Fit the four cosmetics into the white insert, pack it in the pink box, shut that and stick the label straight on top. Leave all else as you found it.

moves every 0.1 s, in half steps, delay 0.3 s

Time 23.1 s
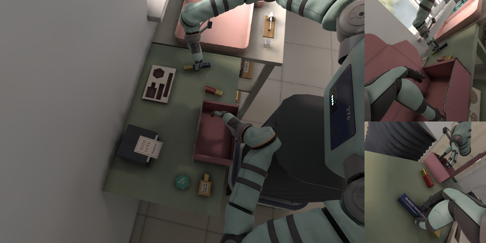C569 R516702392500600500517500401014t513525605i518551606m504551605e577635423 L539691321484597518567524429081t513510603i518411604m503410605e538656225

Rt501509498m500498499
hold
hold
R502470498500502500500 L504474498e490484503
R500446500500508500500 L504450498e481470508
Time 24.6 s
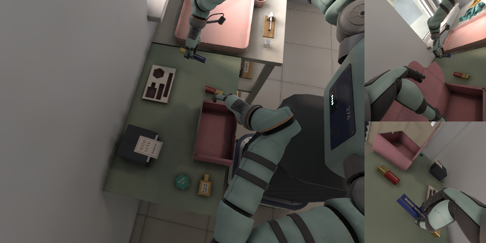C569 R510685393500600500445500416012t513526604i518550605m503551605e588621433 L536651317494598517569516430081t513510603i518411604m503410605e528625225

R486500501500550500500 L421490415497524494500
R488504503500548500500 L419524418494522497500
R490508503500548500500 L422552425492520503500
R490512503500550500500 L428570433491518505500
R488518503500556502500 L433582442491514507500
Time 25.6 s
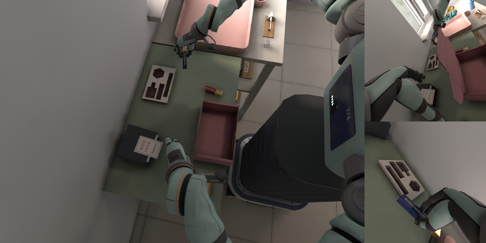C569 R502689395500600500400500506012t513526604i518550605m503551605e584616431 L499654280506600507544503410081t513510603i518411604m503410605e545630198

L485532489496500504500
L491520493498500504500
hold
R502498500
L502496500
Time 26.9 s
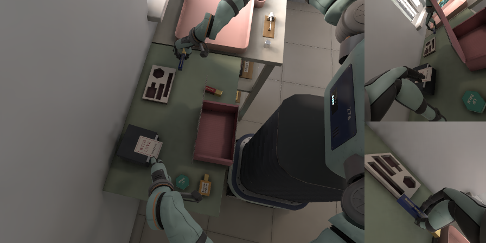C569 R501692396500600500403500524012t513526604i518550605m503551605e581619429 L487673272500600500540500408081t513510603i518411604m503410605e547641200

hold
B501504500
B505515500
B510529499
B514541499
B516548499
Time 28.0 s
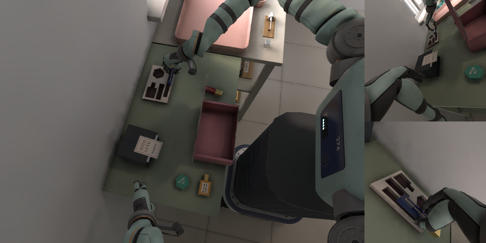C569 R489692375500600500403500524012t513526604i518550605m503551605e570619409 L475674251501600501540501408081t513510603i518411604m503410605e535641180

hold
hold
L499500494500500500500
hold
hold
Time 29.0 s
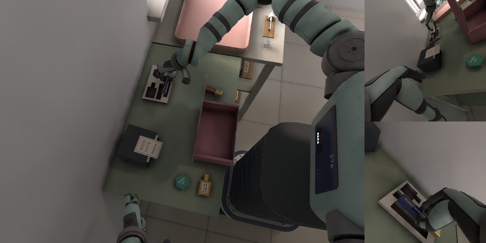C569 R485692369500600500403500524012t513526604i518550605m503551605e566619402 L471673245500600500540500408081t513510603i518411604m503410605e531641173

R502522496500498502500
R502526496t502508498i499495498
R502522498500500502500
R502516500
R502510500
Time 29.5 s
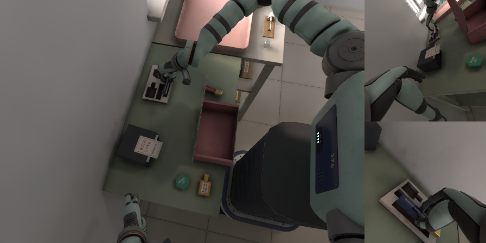C569 R485695368499600500403499523012t513526604i518550605m503551605e565621401 L472673245500600500540500408081t513510603i518411604m503410605e531641173

R502506500
hold
hold
R502484500504498504500
R504468500507496507500
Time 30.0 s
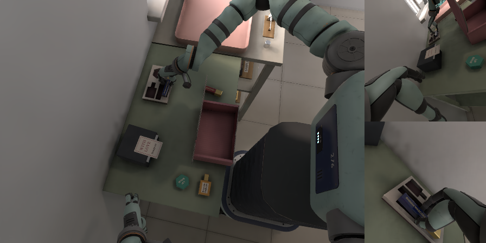C569 R485699368498600500403499523012t514526604i517550605m503551605e565623401 L472673245500600500540500408081t513510603i518411604m503410605e531641173

R504474498505496507500
hold
R502494500
R502496500
R502498500
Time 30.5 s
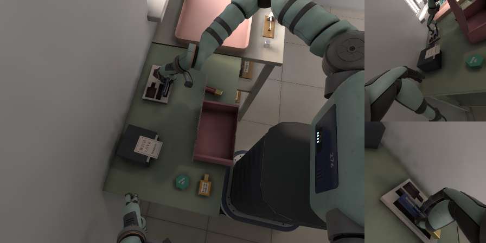C569 R485695368495600503402494521012t514526604i517550605m503551605e566622402 L472673245500600500539500408081t513510603i518411604m503410605e531641173

R502508500
R502516500500498500500
R502518500
R500512500t500508498i500495499
R502506500
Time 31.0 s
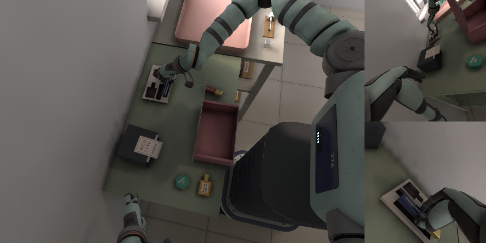C569 R485696368495600503402494521012t514526604i517550605m503551605e567622402 L472673245500600500540500408081t513510603i518411604m503410605e531641173

hold
hold
hold
R500496500t500504499i500497499m500499500
Rt501500500i499500500m500499500 L502496500
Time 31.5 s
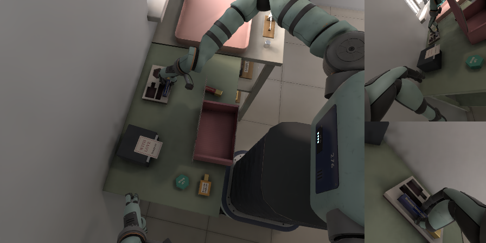C569 R485699369495600503402494520012t513526604i518550606m503551605e566625401 L472673245500600500540500408081t513510603i518411604m503410605e531641173

Rt500499500i500501500m500501500
Rt500498500i500502500m500502500
Rt500498500i500503500m500503500
Rt500497500i500503500m500503500
R502494500t500492500i500510500m500509500
R502488500t500487500i500514500m500514500
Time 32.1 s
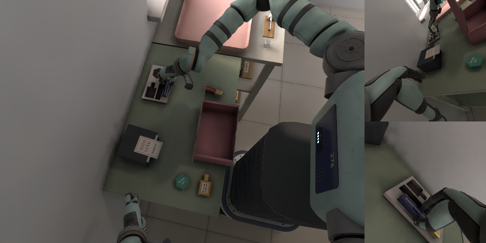C569 R485699369495600503402494520015t513524604i518552606m503552605e566625401 L472673245500600500540500408081t513510603i518411604m503410605e530641173

R502468498t500485500i500516500m500516500
R502448496t499490500
R502428482500500498500e496456500
R502414460498500496500e487450493
R502412434496500496500t500499500m500501500e479456486
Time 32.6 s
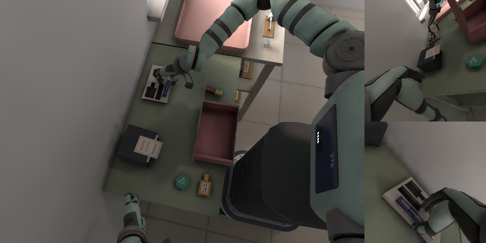C569 R485695368494600503402494520044t513511604i518568606m503568605e567621402 L472673245500600500540500408081t513510603i518411604m503410605e531641173

R502418414494500495500e466464475
R503426402494502495500e455468464
R505434396494504495500e448470455
R510440392494504495500
R512446389495504493500
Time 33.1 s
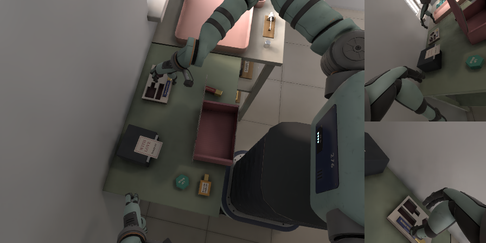C569 R485675355497600500402497520051t513507604i518571606m503571605e563611399 L472673245500600500540500408081t513510603i518411604m503410605e531641173

R512450387494506495500
R516456387494508495500
R520464385496508496500
R524470384496508498500
R530480384496508498500
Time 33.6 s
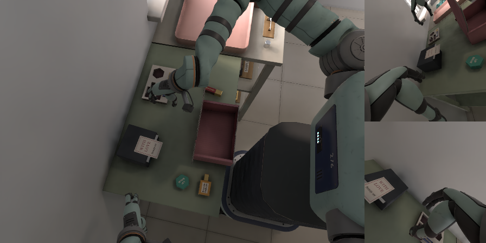C569 R487660325502600496403503525052t513507604i518571606m503571605e548602384 L472673245500600500540500408081t513510603i518411604m503410605e530641173

R536490385498508498500
R544504387498506500500
R550518392500504500500
R559536403502502500500
R566552417504498502500
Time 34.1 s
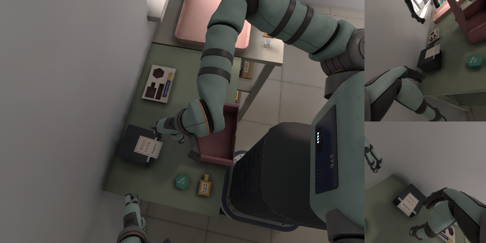C569 R494654293504600493406506532052t513507604i518571606m503571605e537594359 L472673245500600500540500408081t513510603i518411604m503410605e530641173

R570570438504492502500
R568586458506486505500
R562598479506482505500
R553602495504480504500
R536590501502484502500
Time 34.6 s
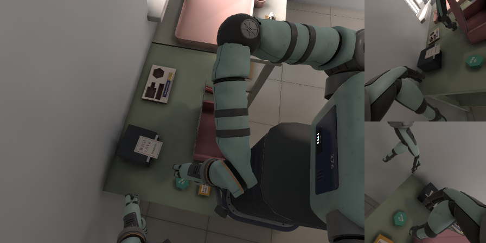C569 R510666268503600496405504532052t513507604i518571606m503571605e533595332 L472673245500600500540500408081t513510603i518411604m503410605e530641173

R520570504500490500500
R510538503500496500500
R504510502
hold
hold
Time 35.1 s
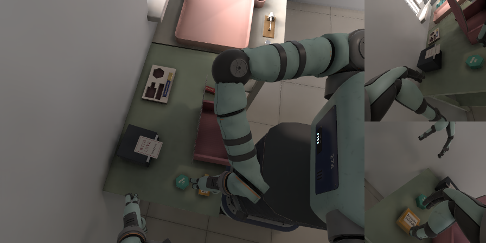C569 R521692265500600500402500518052t513507604i518571606m503571605e532610324 L472673245500600500540500408081t513510603i518411604m503410605e530641173

hold
hold
R502496504
hold
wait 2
R500516500
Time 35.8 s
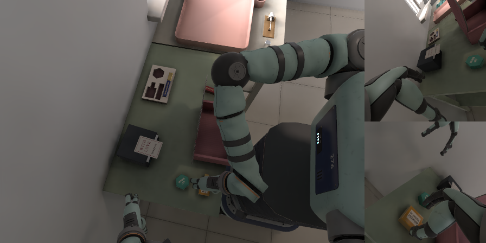C569 R521693265500600500402500518052t513507604i518571606m503571605e532611324 L472673245500600500540500408081t513510603i518411604m503410605e530641173

R500532500
R502534502
R502526502
R502514502
hold
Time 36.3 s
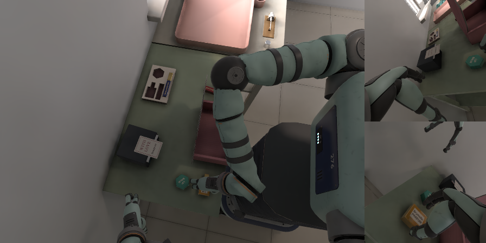C569 R521698265500600500402500518052t513507604i518571606m503571605e532614323 L472673245500600500540500408081t513510603i518411604m503410605e530641173

R504498500
hold
hold
hold
Rt500505500i500496500m500495500
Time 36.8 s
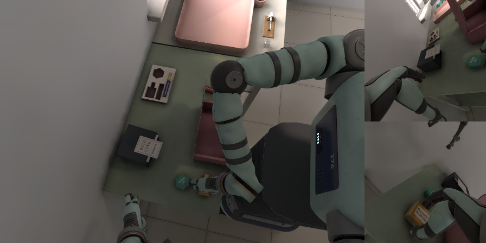C569 R521702265500600500402500518052t513507604i518571606m503571605e532618323 L472673245500600500540500408081t513510603i518411604m503410605e530641173

hold
Rt500505500m500495500
Rt500505500i500495500m500495500
Rt500504500i500495500m500495500
Rt500504500i500495500m500495500
Rt500504500i500494500m500495500
Rt500499500i500494500m500499500
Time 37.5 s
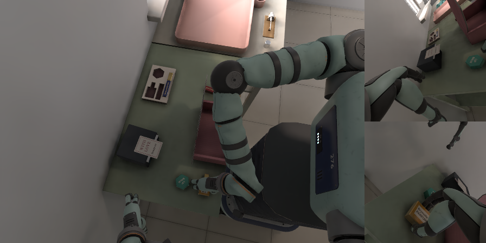C569 R521702265500600500402500518040t513513604i517566606m503565605e532618323 L472673245500600500540500408081t513510603i518411604m503410605e530641173

Rt500502500i500498500
Rt500507499i500497499m500499499
Rt501511498i500496498m500497499
hold
Ri500494499
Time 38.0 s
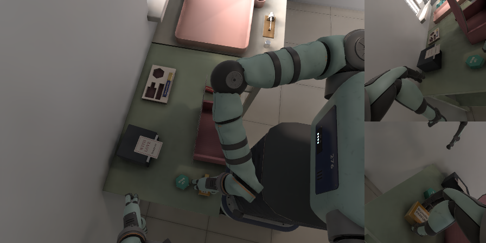C569 R521701265500600500402500518036t513513605i518561606m503562605e532618323 L472673245500600500540500408081t513510603i518411604m503410605e530641173

Rt500508499m500496499
hold
hold
R502472502
R498442500
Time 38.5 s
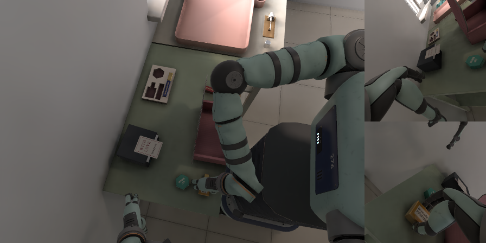C569 R521702265500600500402500518034t513515604i518562605m503562605e532618323 L472673245500600500540500408081t513510603i518411604m503410605e530641173

R487416491500496502500
R475398484500490504500
R461390483498484504500e501448530
R449392487498482504500e500462542
R435398506498478504500e501468556
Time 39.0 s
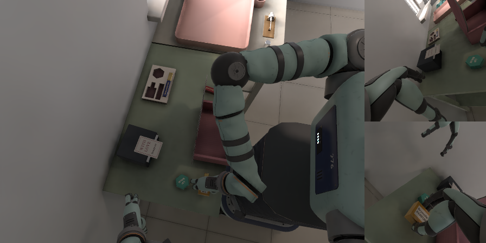C569 R519691265500600500401500517034t513515604i518561605m503561605e532610324 L472673245500600500540500408081t513510603i518411604m503410605e530641173

R429408528498476504500e502476572
R431428556498480504500e504490591
R435450581500484502500e507506599
R441470599500488500500e513512600
R448488608502494500500
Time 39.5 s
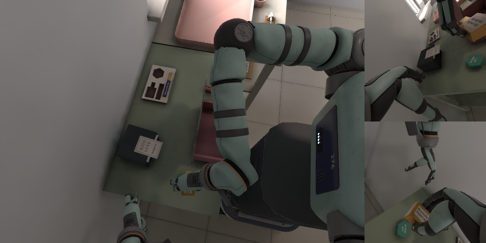C569 R504663264497600498400497498034t513515604i518561605m503561605e532598337 L472673245500600500540500408081t513510603i518411604m503410605e530641173

R456502613
R460512613502502498500
R464522613502506498500
R468526614502510498500
R470532612502510498500
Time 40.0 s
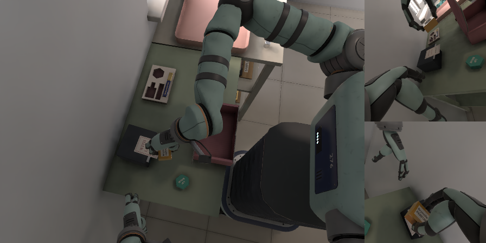C569 R487658294497600498401496489034t513515604i518561605m503561605e538602369 L472673245500600500540500408081t513510603i518411604m503410605e530641173

R470536610502512498500
R472540610502514498500
R474544608502516500500
R474548606502516500500e520526526
R475554602502516498500
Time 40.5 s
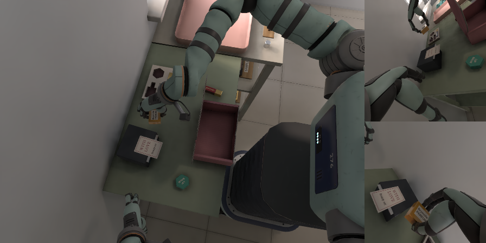C569 R477667324499600499400499499034t513515604i518561605m503561605e547609385 L472673245500600500540500408081t513510603i518411604m503410605e530641173

R475560596502518498500
R478568588504518500500
R486568565502514500500
R493560537502508500500
R497534514t501509499
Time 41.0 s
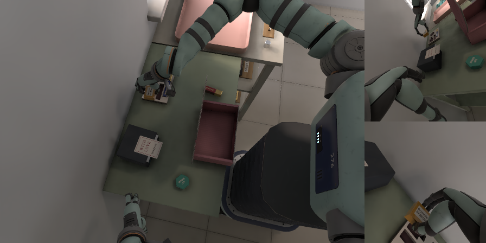C569 R470681350501600501401501513034t513515604i518561605m503561605e551615390 L472673245500600500540500408081t513510603i518411604m503410605e531641173

hold
hold
R504496498
hold
R502506500498502502500
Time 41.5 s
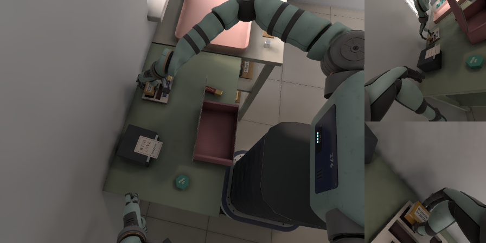C569 R468694360501600503402500519034t513515604i518561605m503561605e551623389 L472673245500600500540500408081t513510603i518411604m503410605e531641173

R500514500496502502500
R500514498
R500512498
R502512500
R504510500
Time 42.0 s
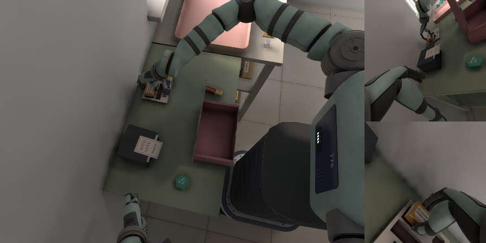C569 R468696360500600501402500520034t513515604i518561605m503561605e552624389 L472673245500600500540500408081t513510603i518411604m503410605e531641173

hold
R502498500
hold
hold
hold
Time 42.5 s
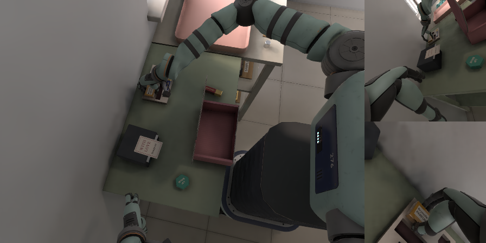C569 R467699360500600501402500520034t513515604i518561605m503561605e551627389 L472673245500600500540500408081t513510603i518411604m503410605e531641173

hold
hold
R504496498
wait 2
R502496500
hold
Re489484491
Re479460484
Re476450478
R502496498e474448472
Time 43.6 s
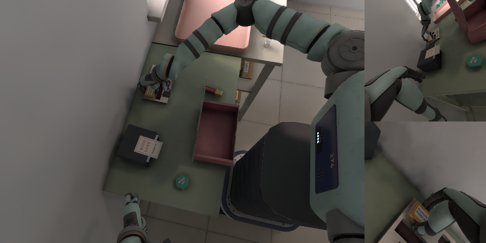C569 R468699359500600501402500520034t513515604i518561605m503561605e551625388 L472673245500600500540500408081t513510603i518411604m503410605e531641173

Re473450465
Re473452461
Re474454456
Re474458452
Re478468456
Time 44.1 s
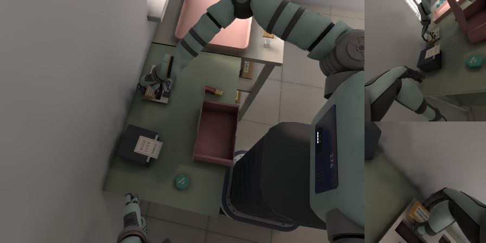C569 R467699359500600501402500520034t513515604i518561605m503561605e546614383 L472673245500600500540500408081t513510603i518411604m503410605e530641173

R504496502
hold
hold
hold
hold
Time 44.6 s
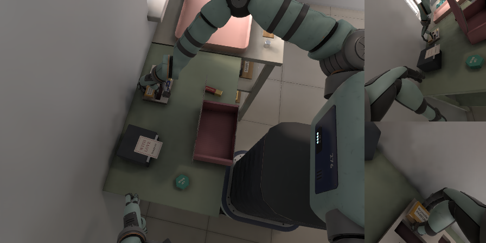C569 R467699359500600501402500520034t513515604i518561605m503561605e541604374 L472673245500600500540500408081t513510603i518411604m503410605e530641173

Rt500504500i500497500m500499500
Rt500499500i500501500m500501500
Re502510504
Rt500499500i500502500m500502500
Rt500498500i500502500m500502500e503512508
R504496500t500497500i500504500m500504500
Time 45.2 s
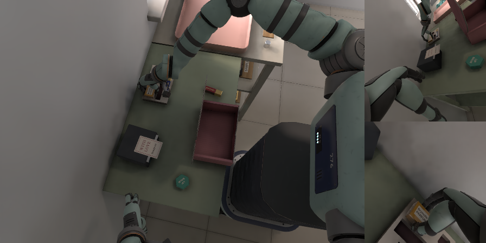C569 R467699359500600501402500520035t513514605i518561606m503562605e541604374 L472673245500600500540500408081t513510603i518411604m503410605e530641173

R502494500t500492500i500510500m500509500e503508506
R502486500t500491500i500512500m500511500e503508508
R504470500e509496513
R504452498e513484515
R505428490500504500500
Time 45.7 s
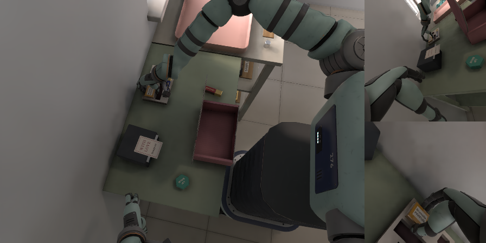C569 R467699359500600501402500520044t513510605i518567606m503567605e542606377 L472673245500600500540500408081t513510603i518411604m503410605e530641173

R506414476500510500500
R511414449502516498500
R515426419504520498500
R519446397506520499500e474454427
R522466390506516497500e467466415
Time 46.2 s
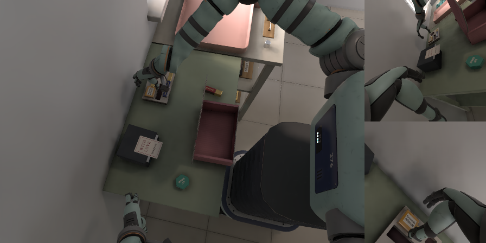C569 R468684357500600501403500524060t513503605i518576606m503575605e546598379 L472673245500600500540500408081t513510603i518411604m503410605e531641173

R522480386506512497500e470482409
R524492384506510499500e472490405
R528500384506506499500e474500403
R530502386504500498500e482502406
R532508386504496498500e486510408
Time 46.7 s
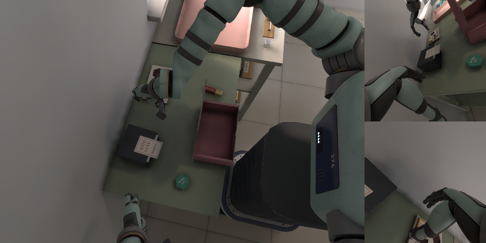C569 R473672327503600506408500540060t513503605i518576606m503575605e539585355 L472673245500600500540500408081t513510603i518411604m503410605e531641173

R534512389504492498500
R538516391504486498500
R544520393506480499500
R551524398504474498500
R558530407502464498500e495538461
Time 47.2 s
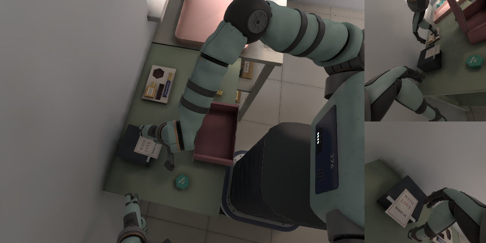C569 R480674298504599511408499539060t513503605i518576606m503575605e536586335 L472673245500600500540500408081t513510603i518411604m503410605e530641173

R569540428500450498500e491538489
R570550454500444500500e490536501
R552556479498458500500
R528556497498478498500
R512536503
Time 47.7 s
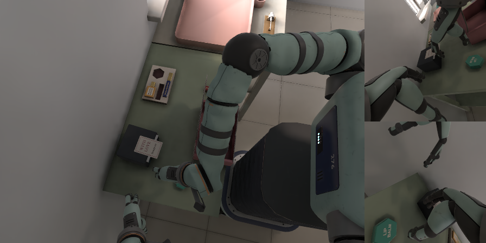C569 R496684271500599517400500503060t513503605i518576606m503575605e535595321 L472673245500600500540500408081t513510603i518411604m503410605e530641173

R504510504500498500500
hold
hold
hold
hold
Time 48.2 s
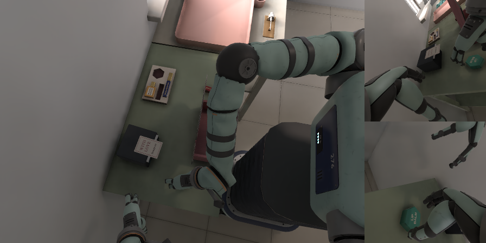C569 R502694270498599516401500488060t513503605i518576606m503575605e533601321 L471673245500600500540500408081t513510603i518411604m503410605e530641173

R500498502
R500498504
hold
hold
hold
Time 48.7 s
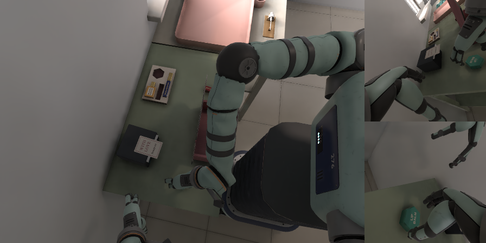C569 R501694270498599516401500488060t513503605i518576606m503575605e533601322 L472673245500600500540500408081t513510603i518411604m503410605e530641173

R502514500
R502532500
R502534500
R502528502
R502514502
hold
